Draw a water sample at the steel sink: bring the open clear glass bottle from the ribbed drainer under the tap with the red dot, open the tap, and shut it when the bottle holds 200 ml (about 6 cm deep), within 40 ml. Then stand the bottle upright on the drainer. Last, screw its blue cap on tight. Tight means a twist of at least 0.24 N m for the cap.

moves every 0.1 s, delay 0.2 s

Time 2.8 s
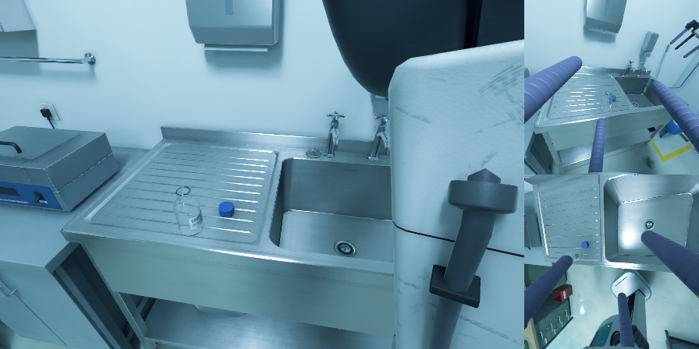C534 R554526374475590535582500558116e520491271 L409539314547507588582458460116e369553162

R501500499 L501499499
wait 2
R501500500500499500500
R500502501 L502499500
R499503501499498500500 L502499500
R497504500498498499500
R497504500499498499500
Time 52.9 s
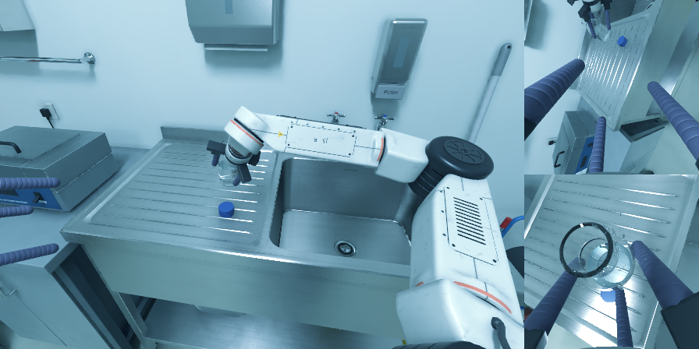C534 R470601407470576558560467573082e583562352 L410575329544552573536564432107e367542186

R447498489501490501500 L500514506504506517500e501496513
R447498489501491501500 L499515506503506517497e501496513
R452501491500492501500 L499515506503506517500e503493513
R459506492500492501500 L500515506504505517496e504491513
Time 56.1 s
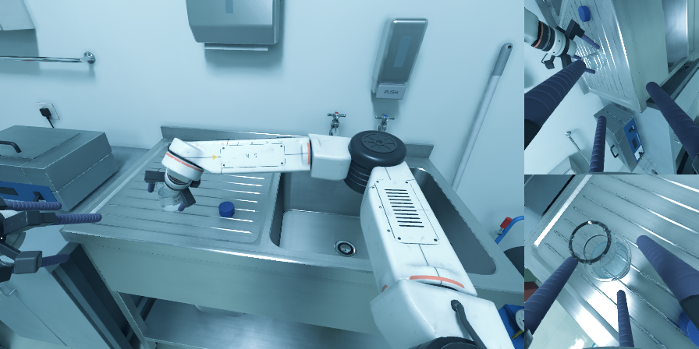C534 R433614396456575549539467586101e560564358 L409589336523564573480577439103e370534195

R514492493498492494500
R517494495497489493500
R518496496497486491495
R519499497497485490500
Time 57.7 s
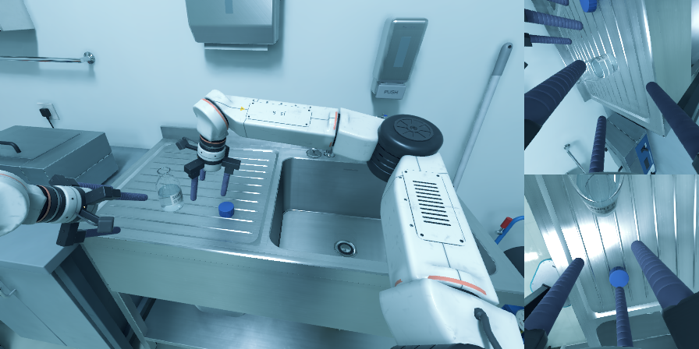C534 R462611393480598509454483587083e567554355 L420601369524565572480576438103e380533234

R518500499497486490500
R517498498497486490500
R516498498498487491500
R510499500499492494500 L500499499
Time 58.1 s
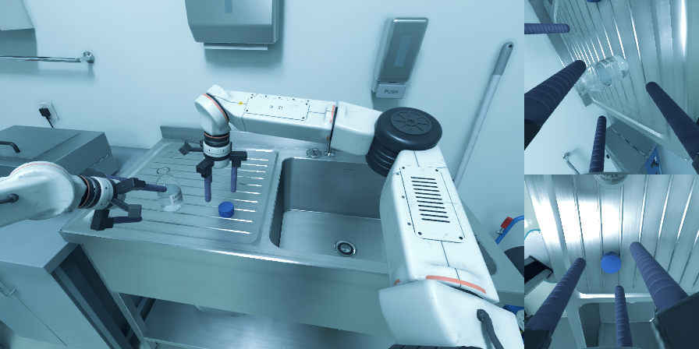C534 R469612393493600502434494575078e565550353 L423605378524565573480576438103e382536240

R504500500499497497497
hold
hold
hold
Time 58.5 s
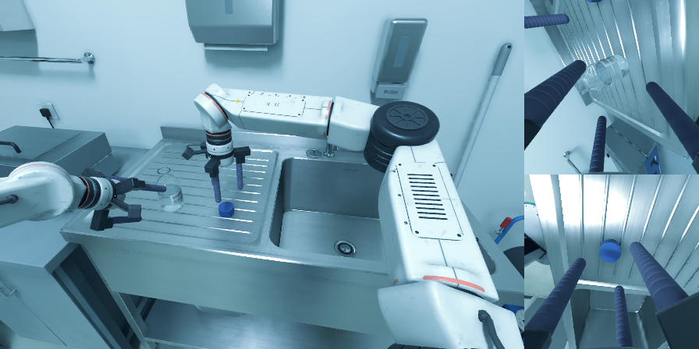C534 R473612393500600499427501568075e563549353 L423605379523564573480576439103e382536241

hold
hold
hold
hold
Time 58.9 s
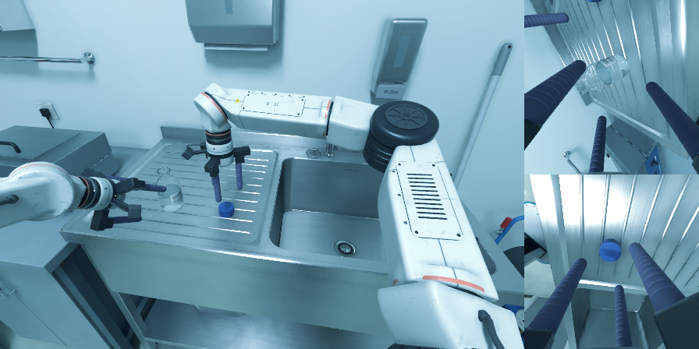C534 R473612393500600499427501568075e563549354 L423605379523564573480577439103e382536241

L499499498
hold
hold
L500499498
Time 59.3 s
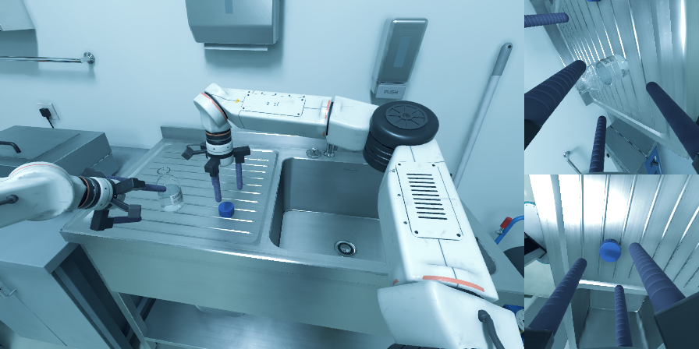C534 R473612393500600499427501568075e563549354 L423605379523564573480577439103e382536241

hold
hold
L503505509
R500501498 L507512520
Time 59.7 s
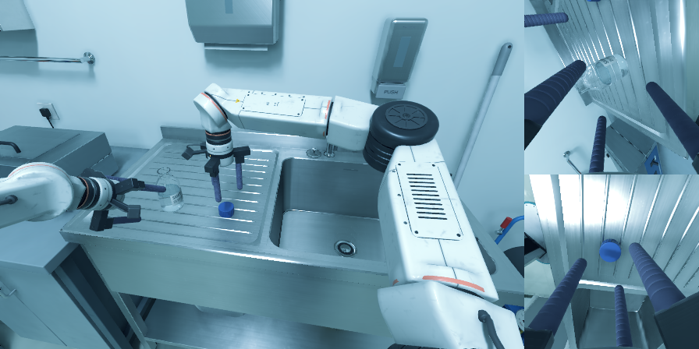C534 R473612393500600499427501568075e563549354 L423605379523564573480577439103e382536240

R500515499 L510517525
R500528499 L509516525
R500533497 L508514523
R500530496e500518505 L507513520
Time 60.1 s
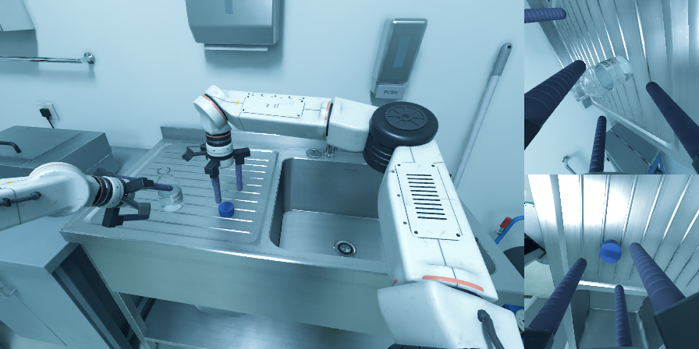C534 R473616393500600499427501568075e563551354 L425610388524565573480576439103e387541251

R500525497 L506511516
R500518498 L504509512
R500509498 L502504506
R500502498 L501501500
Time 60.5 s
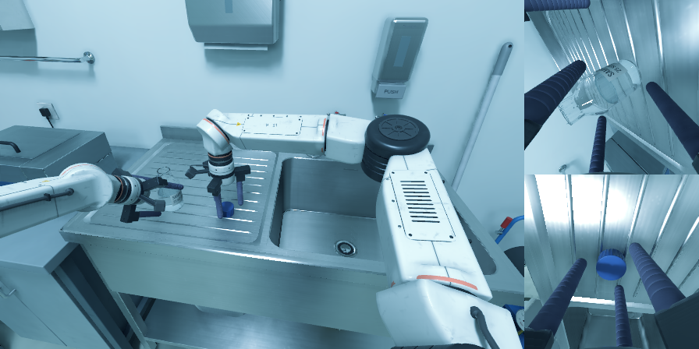C534 R473629393500600499427501568075e564557356 L428616396524565573480576438103e391547258

hold
R500498498501500500460
R500499499501500500460
R500499499500500500460
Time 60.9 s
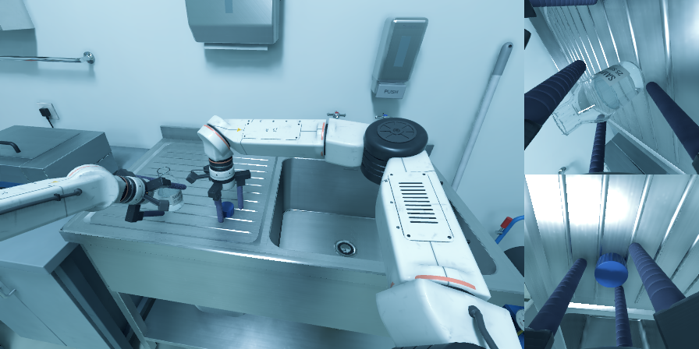C534 R473630392500600500427500568075e564557356 L429617398523564573480577439103e391547259

R500499499500500500476
hold
hold
R500496499 L500499498500500500465
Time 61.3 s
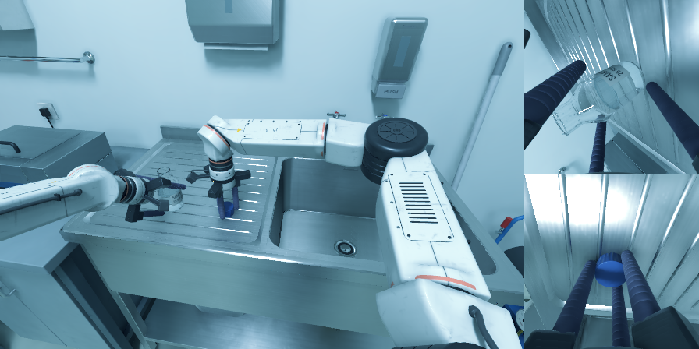C534 R473631392500600500427500568046e564557356 L429617398523564573480577439103e391547259

R500482499
R499466498
R497457498500498500500 L500498498
R494454499500496500500
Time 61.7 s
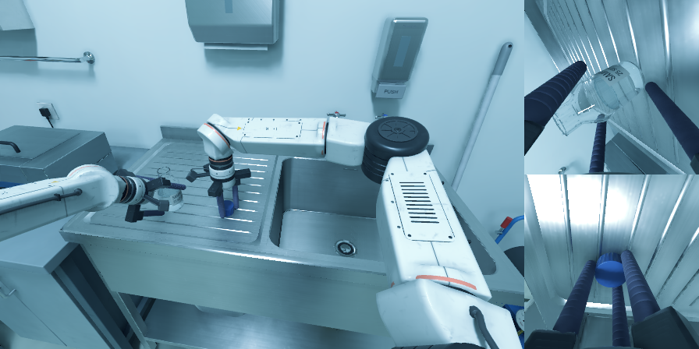C534 R473626393500600500427500568046e564554355 L429617398523564573480576439082e391547259

R489453501500494500500
R485453501500492500500
R482455501500491499500
R480458502500490499500
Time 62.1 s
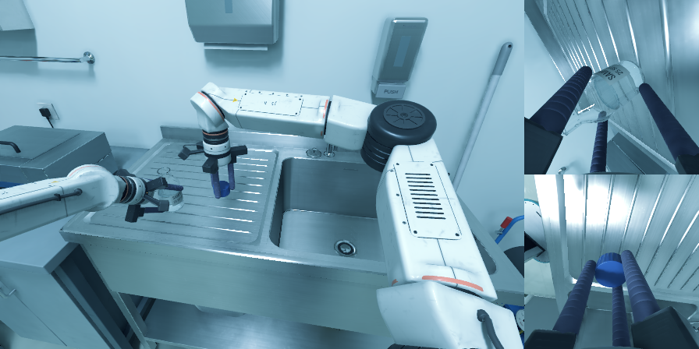C534 R469606393500600500422500563046e559545353 L429617398523565573480576439082e391547259

R476465503500490500500
R471472503501491500500
R466481504501491500500
R461488505501490500500
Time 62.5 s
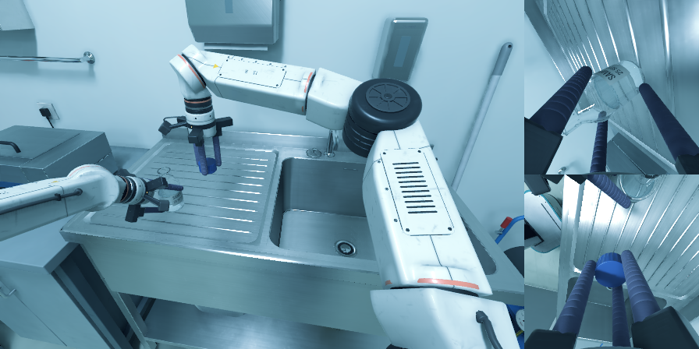C534 R460589395500600499414500551046e545537349 L429617398523565573480576439082e391547259

R458494506500491500500
R458498506501492501500
R464500504501493501500
R471499504501494501500
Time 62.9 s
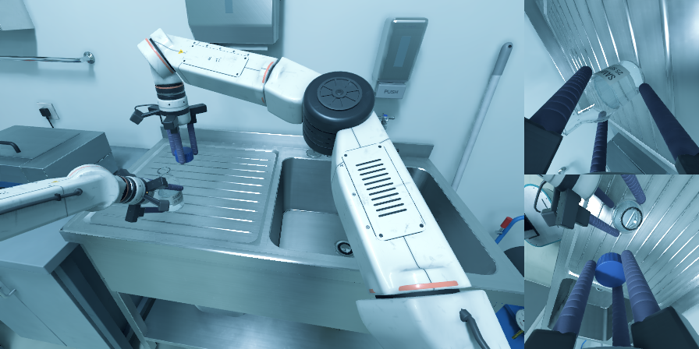C534 R443585398501600499408501538046e523537346 L429617398523565573480576439082e392547259

R475499504501495501500
R483500501501497500500
R493499499
hold
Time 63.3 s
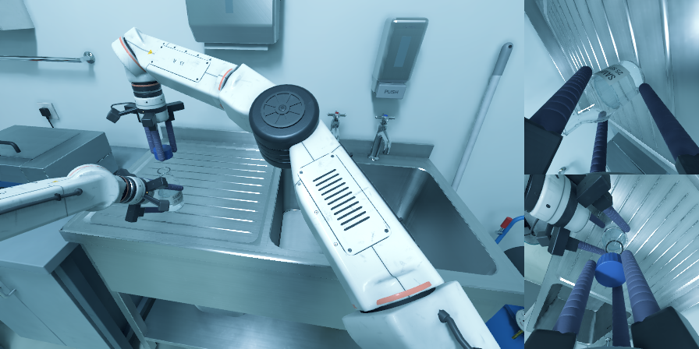C534 R430585400500600499405500530046e506541340 L429617398523565573480576439082e392547259

hold
L501498499
hold
hold
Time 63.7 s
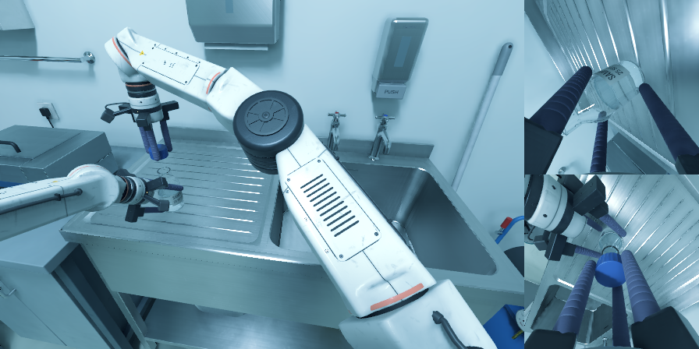C534 R429585400500600500404500530046e506541340 L429617398523565573480576439082e392547259

R502501497
hold
hold
R501499497500499500500
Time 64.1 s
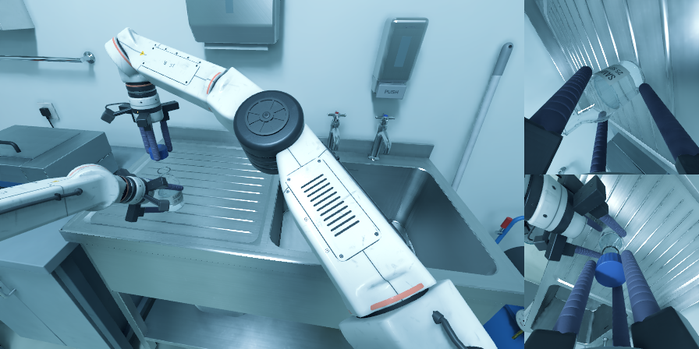C534 R429585400500600500405500530046e506541341 L429617398523565573480576439082e392547259

hold
hold
hold
hold
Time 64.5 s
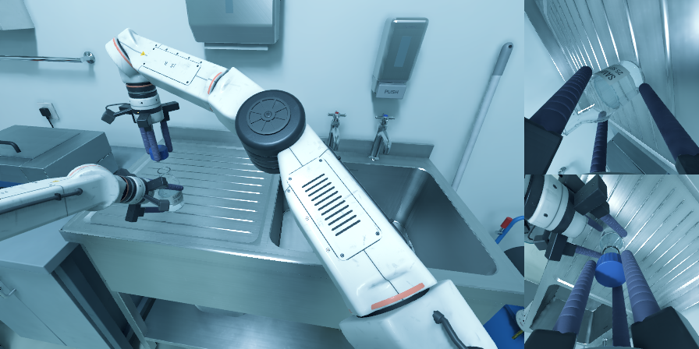C534 R429585400500600500404500529046e506541340 L429617398523565573480576439082e392547259

hold
hold
hold
hold
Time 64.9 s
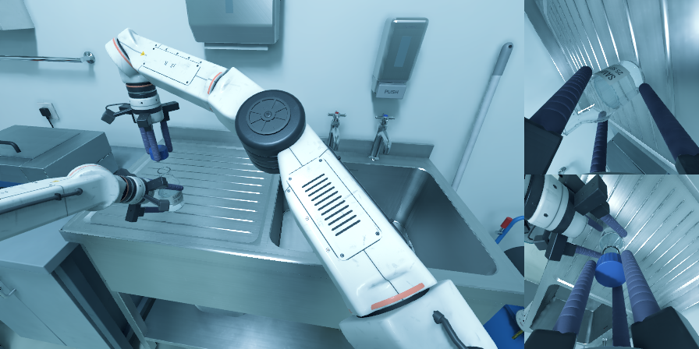C534 R429585400500600500404500529046e506541340 L429617398523565573480576438082e392547259

hold
R502501498
R502511498
R502521497
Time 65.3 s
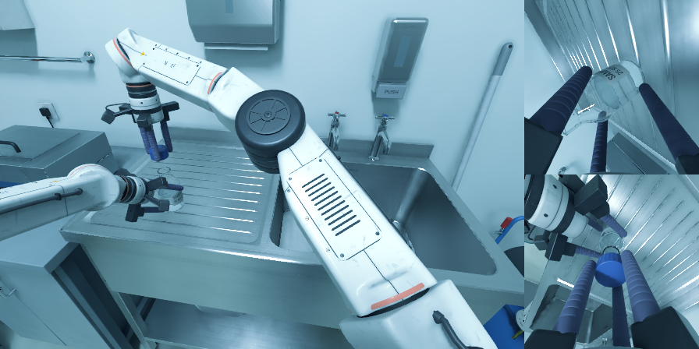C534 R429585400500600500404500529046e507541341 L429617398523565573480576438082e392547259

R502524497
R502520498
R501516498
R501513498
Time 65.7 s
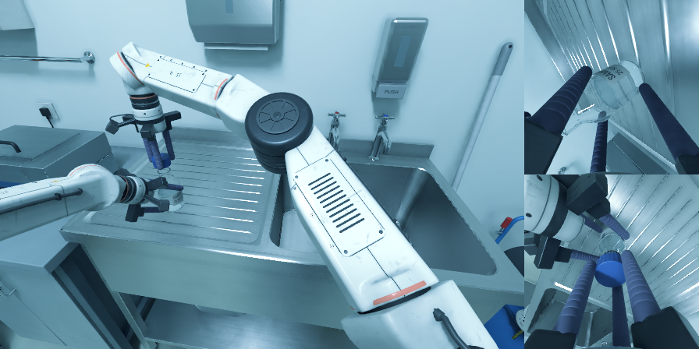C534 R430594399500600500404500529046e511544344 L429617398523565573480576438082e392547259

R501511498
R501509498500503500500
R501505498500517500500
R502502498500532500500
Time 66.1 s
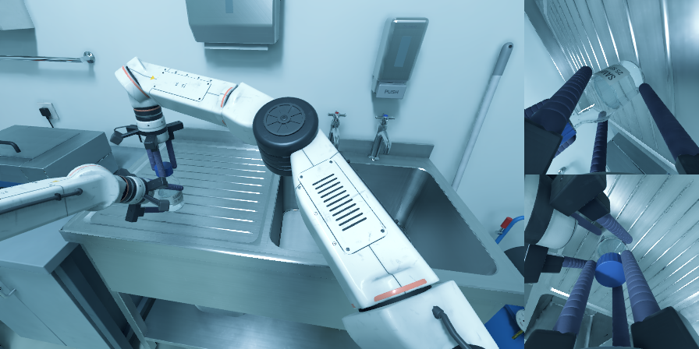C534 R430600399500600500404500529046e513546346 L429617398523565573480576439082e392547259

R501502498500539500500
R501502498500540500500
R501502498500541500500
R501502498500541500500
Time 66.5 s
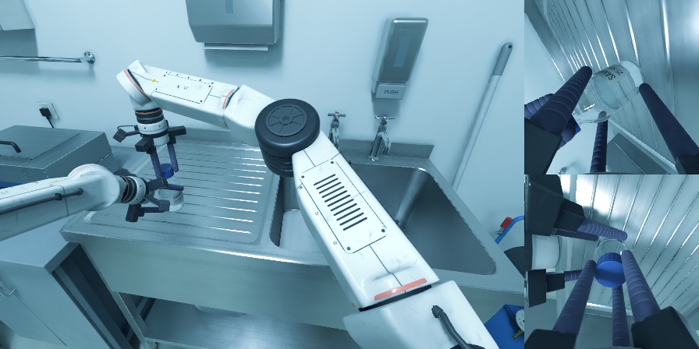C534 R430600400500600500428500569046e513546346 L429617398524565573480576439082e392547259

R501502498500540500500e495511503
R501502498500540500500
R501502499500541500500
R501502498500541500500
